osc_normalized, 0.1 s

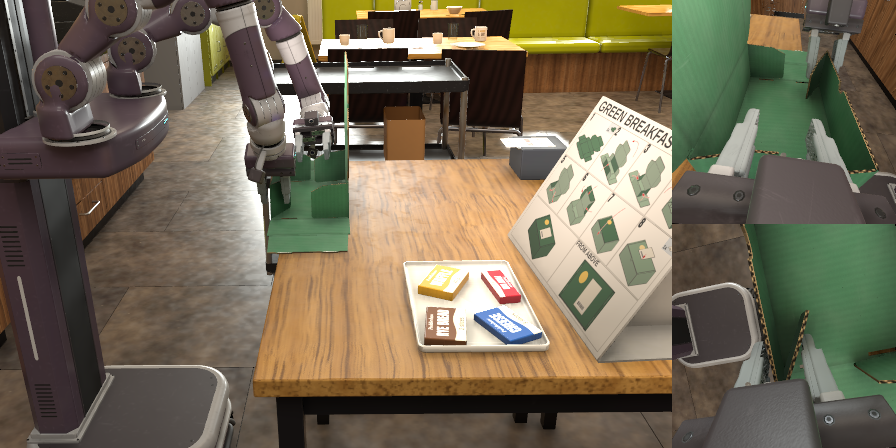R 403 -91 45, 1 41 -91, 100 -1 0, 36. L 472 90 80, 1 -96 -29, -100 1 -9, 51. Base. Camera 559 -1409 520, -2 92 -38, 100 2 -2

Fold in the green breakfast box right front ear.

[-0.021, 0.024, -0.001, -0.008, 0.000, -0.002, 0.84, 0.000, 0.000, 0.000, 0.000, 0.000, 0.000, -0.14, 0.000, 0.000, 0.000]
